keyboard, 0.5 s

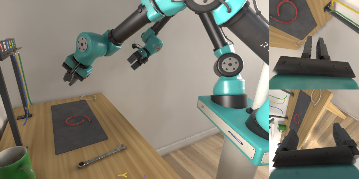R -16 194 1008, -76 60 -25, 18 56 81, 94. L -264 187 644, -59 75 29, -76 -64 11, 16. Camera 397, 0 34 94, 100 1 0

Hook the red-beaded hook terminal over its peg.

L> d44 f50 s3 i13 q11 l11
